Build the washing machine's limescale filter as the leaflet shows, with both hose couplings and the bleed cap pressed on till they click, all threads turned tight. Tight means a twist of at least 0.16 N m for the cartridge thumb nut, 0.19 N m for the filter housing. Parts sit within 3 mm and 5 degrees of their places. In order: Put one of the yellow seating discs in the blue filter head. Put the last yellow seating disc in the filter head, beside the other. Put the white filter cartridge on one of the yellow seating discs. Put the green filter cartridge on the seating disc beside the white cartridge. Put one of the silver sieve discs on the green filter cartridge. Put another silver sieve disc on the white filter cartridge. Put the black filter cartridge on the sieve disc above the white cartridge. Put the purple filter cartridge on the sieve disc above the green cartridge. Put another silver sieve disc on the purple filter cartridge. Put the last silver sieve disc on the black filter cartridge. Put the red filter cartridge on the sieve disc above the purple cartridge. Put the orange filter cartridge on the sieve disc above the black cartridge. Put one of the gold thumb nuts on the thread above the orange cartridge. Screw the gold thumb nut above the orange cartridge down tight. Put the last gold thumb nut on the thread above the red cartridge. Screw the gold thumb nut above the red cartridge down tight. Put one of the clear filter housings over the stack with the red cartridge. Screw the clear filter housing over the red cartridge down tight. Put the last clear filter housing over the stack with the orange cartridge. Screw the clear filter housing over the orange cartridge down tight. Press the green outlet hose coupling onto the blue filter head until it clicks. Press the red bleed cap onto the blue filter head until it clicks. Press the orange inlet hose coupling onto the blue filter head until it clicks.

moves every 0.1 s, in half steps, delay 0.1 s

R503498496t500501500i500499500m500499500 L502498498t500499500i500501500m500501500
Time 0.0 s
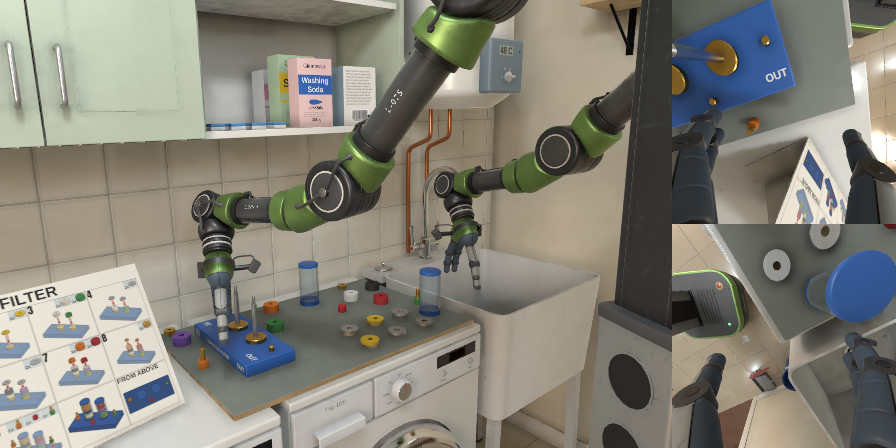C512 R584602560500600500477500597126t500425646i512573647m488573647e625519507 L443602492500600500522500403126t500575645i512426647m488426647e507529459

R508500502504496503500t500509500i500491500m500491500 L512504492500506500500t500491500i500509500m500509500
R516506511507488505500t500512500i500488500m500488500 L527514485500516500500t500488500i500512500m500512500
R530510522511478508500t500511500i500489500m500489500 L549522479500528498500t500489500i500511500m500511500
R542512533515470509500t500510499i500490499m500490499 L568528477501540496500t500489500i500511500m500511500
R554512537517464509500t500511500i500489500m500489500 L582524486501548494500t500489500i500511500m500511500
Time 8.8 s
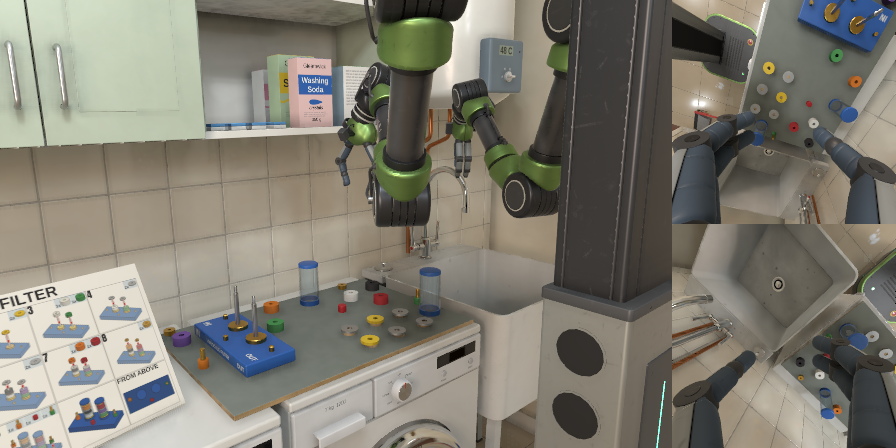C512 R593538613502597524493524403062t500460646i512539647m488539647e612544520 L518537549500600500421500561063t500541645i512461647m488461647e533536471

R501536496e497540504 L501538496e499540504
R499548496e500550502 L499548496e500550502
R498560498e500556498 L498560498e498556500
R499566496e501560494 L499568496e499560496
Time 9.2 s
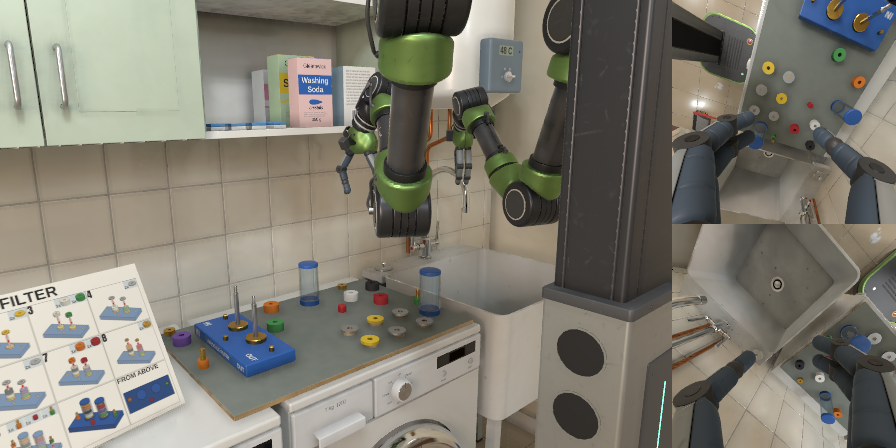C512 R593546613502597524493524403062t500460646i512539647m488539647e612550520 L518546549500600500421500561063t500541645i512461647m488461647e533543471

R501566496e501560494 L499568496e499562496
R501562496e500560498 L501562496e498560498
R501558496e500560500 L501558496e500558500
R498558498e500558502 L500558498e500558502
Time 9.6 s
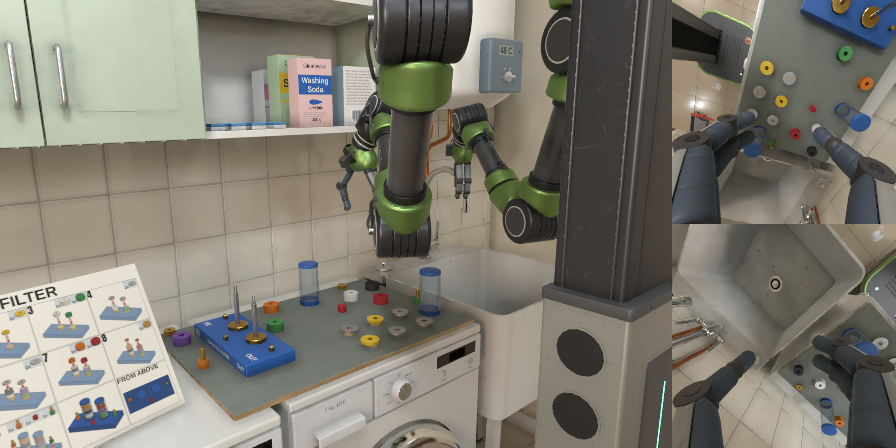C512 R594555613502597524493524403062t500460646i512539647m488539647e612560519 L518555549500600500421500561063t500541645i512461647m488461647e533553471

R498556498e499558504 L500556498e500558502
R498558498e500558502 L498558498e500558502
R499554496e499558504 L499556496e500558502
R501556496e500558502 L499558496e500558502
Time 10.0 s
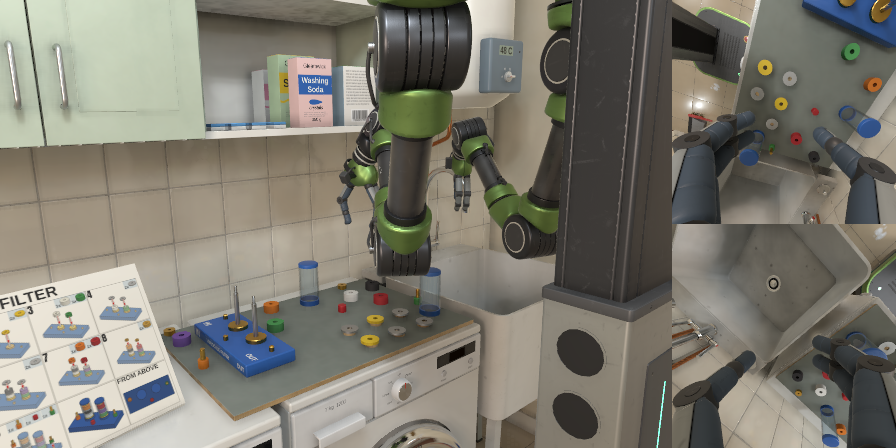C512 R593564613502597524493524403062t500460646i512539647m488539647e612569519 L518564549500600500421500561063t500541645i512461647m488461647e533562471

R501556496e500558502 L499556496e500558502
R501554496e500558502 L501556496e500558502
R500558498e500558502 L501556496e500558502
R498556498e500558502 L500556498e500558502
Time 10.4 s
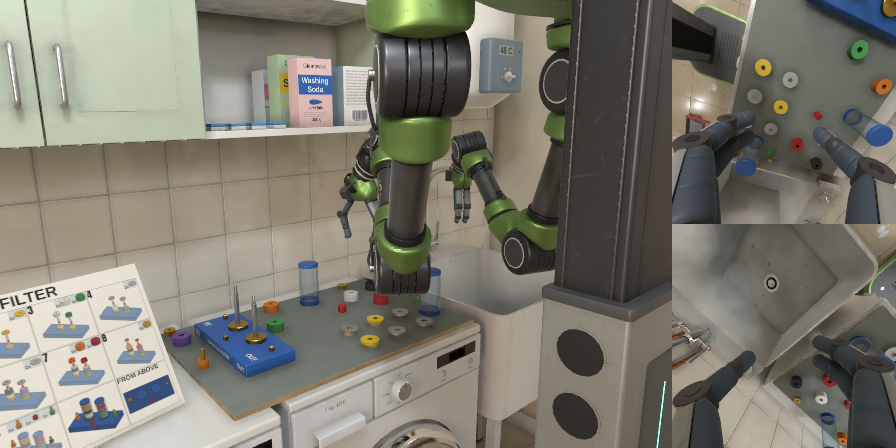C512 R594572613501597524493524403062t500460646i512539647m488539647e612577519 L518572549500600500421500561063t500541645i512461647m488461647e533570471

R498558498e500558502 L498558498e500558502
R499554496e500558502 L498556498e500558502
R499556496e500558502 L499558496e500558502
R501556496e500558502 L501558496e500558502
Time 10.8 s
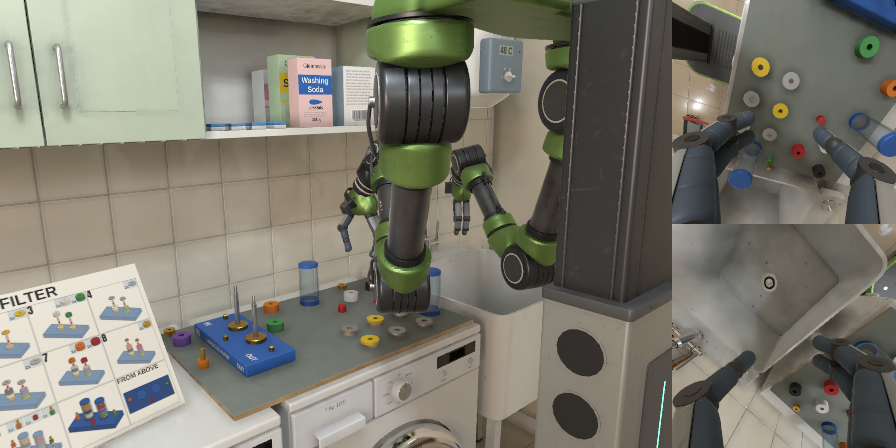C512 R593581613501597524493524403062t500460646i512539647m488539647e612586519 L518581549500600500421500561063t500541645i512461647m488461647e533579471

R500556498e500558502 L501556496e500558502
R500556498e500558502 L500556498e500558502
R500556498e500558502 L498556498e500558502
R498558498e500558502 L498558498e500558502
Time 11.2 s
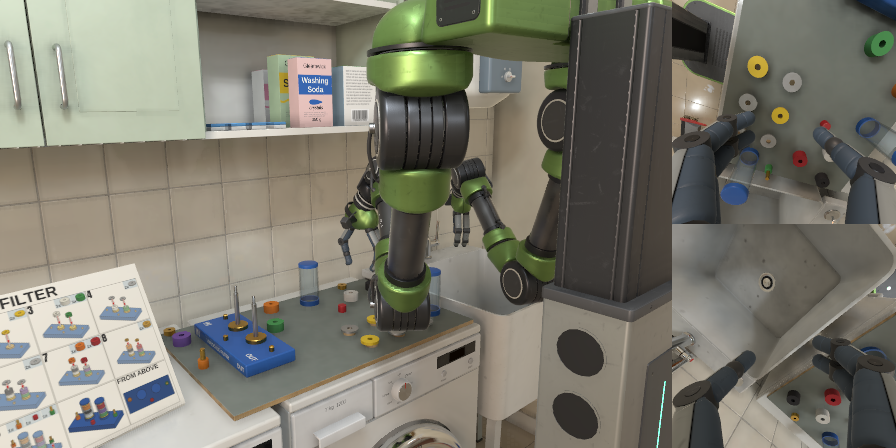C512 R594590613501597524493524403062t500460646i512539647m488539647e612595519 L518590549500600500421500561063t500541645i512461647m488461647e533588471

R499556496e500558502 L499558496e500558500
R499556496e500558502 L501558496e500558500
R501554496e499558504 L501554496e500558502
R501548496e496558507 L500548498e499556506
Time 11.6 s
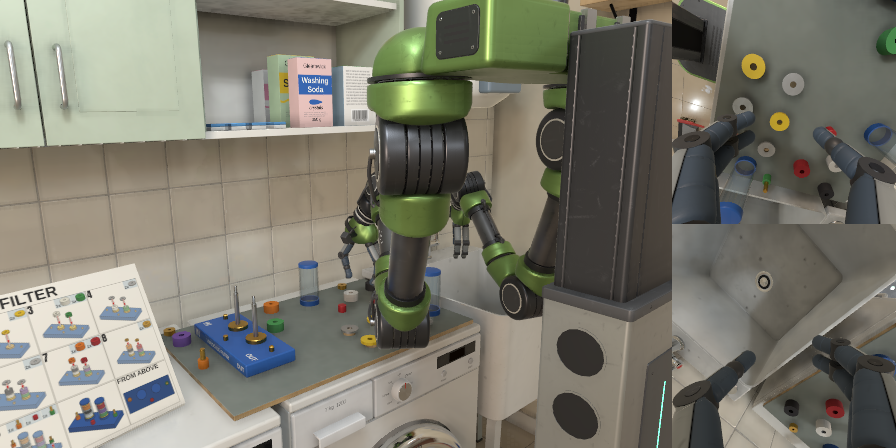C512 R593599613502597524493524403062t500460646i512539647m488539647e612604519 L518599549500600500421500561063t500541645i512461647m488461647e533597471

R500538498e496550509 L500538498e498550510
R500526498e496536509 L498528498e498536508
hold
hold
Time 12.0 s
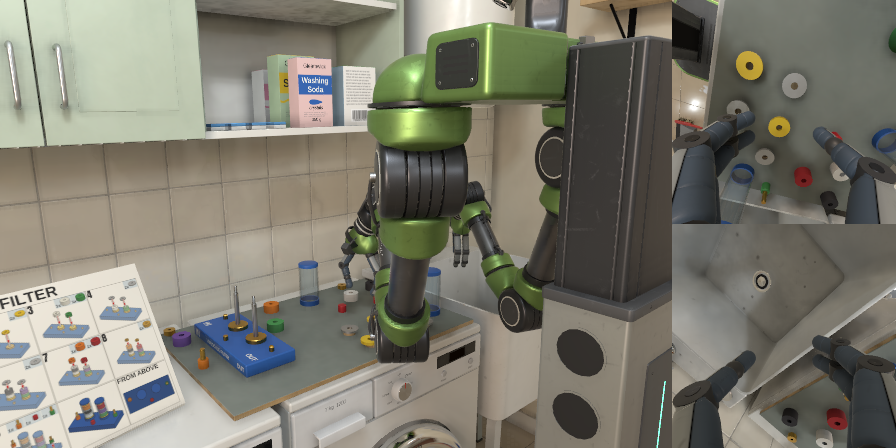C512 R594604613501597524493524403062t500460646i512539647m488539647e612611521 L518604549500600500421500561063t500541645i512461647m488461647e533604472

R499502496
hold
hold
L511520508
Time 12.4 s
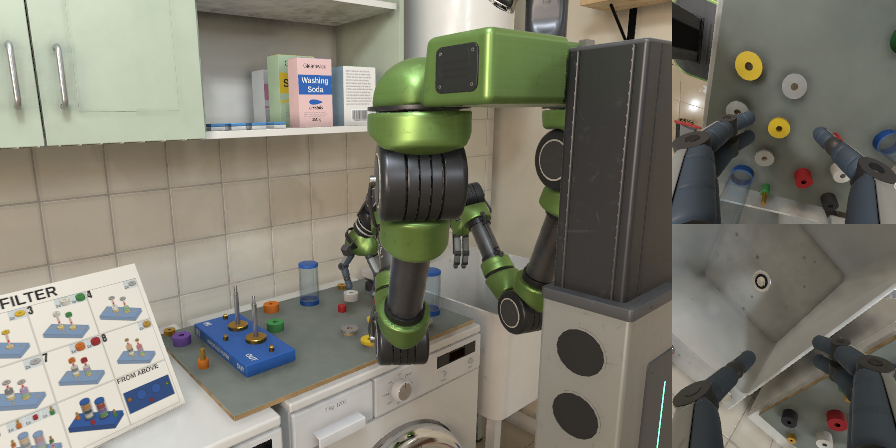C512 R593605613501597524493524403062t500460646i512539647m488539647e612611520 L518605549500600500421500561063t500541645i512461647m488461647e533604472

L522540521
L536566536500498500500
L544582543
R500498498 L543578541
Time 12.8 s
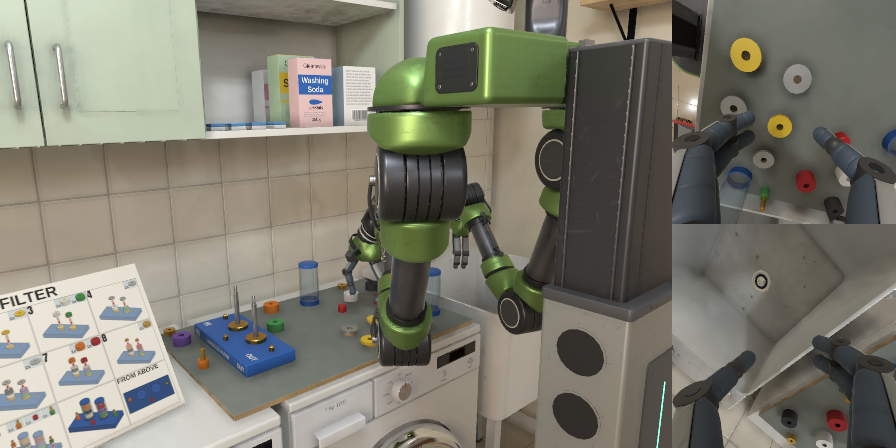C512 R593605613502597524493524403062t500460646i512539647m488539647e612611520 L522612554500600500421500561063t500541645i512461647m488461647e534604471

L534564533500498500500
L520538520
hold
L504506501
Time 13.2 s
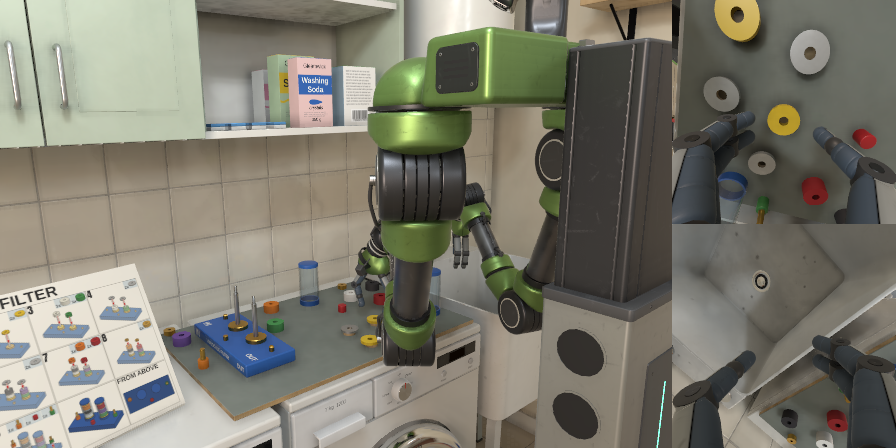C512 R594605613501597524493524403062t500460646i512539647m488539647e612611520 L526620558500600499420500560063t500541645i512461647m488461647e536604471

hold
hold
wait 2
L498518498t500495500i500505500m500505500
L498536500
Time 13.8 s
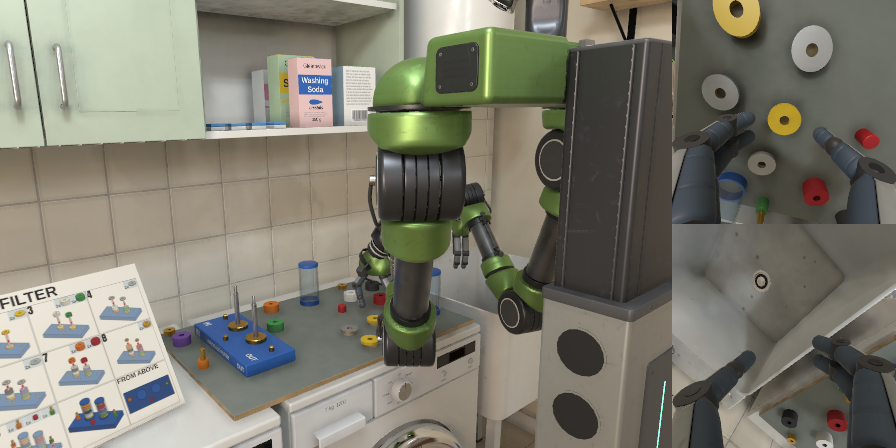C512 R593605613501597524493524403062t500460646i512539647m488539647e612611520 L527621558500600500420500560063t500541645i512461647m488461647e536604471

L500546500t500495500i500505500m500505500
L500540500t500495500i500505500m500505500
L500528498t500495500i500505500m500505500
L500518498t500495500i500505500m500505500
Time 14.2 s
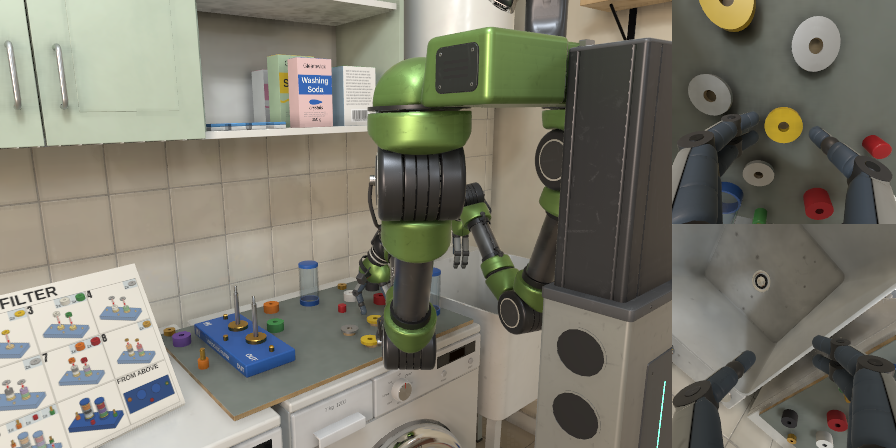C512 R593605613501597524493524403062t500460646i512539647m488539647e612611520 L527627559500600500420500560051t500535645i512466647m488466647e536605469

Lt500495500i500505500m500505500
Lt500495500i500506500m500506500
Lt500495500i500506500m500506500
Lt500495500i500506500m500506500
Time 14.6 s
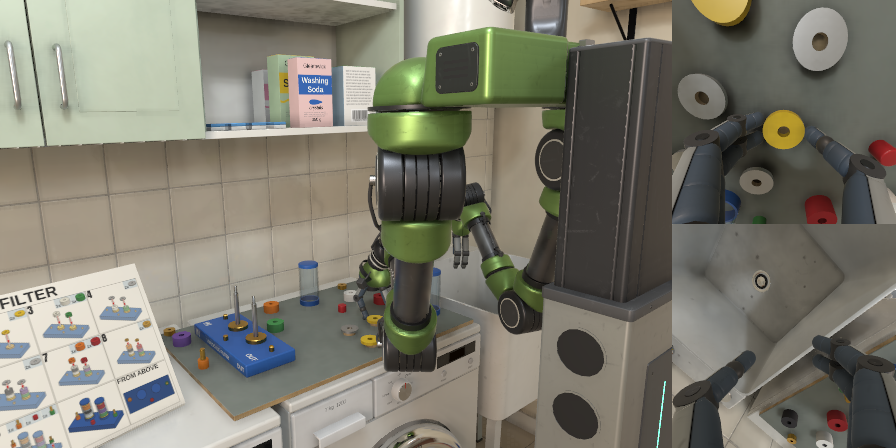C512 R593605613501597524493524403062t500460646i512539647m488539647e612611520 L527629559500600500420500560040t500529645i512472647m488472647e536606468

Lt500499500i500501500m500501500
Lt500492498i500507498m500506498
L499494496t500484495i500513496m500512496
L495488495t500477492i500518494m500517494
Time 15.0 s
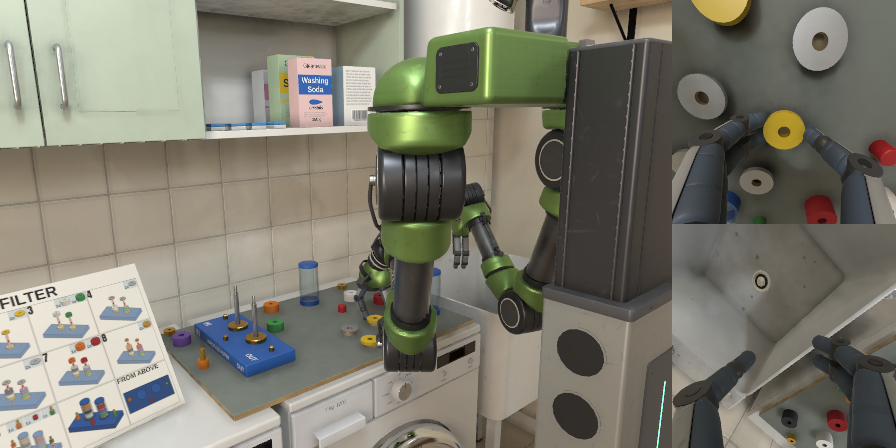C512 R593605613501597524493524403062t500460646i512539647m488539647e612611520 L527629559500600500420500560036t500528645i512474647m488475647e536606468

L476476485502498500500t500479492
L454464473t500479493m500517495
L425452457500494500500m500518495
L403442444500494500500i500517495
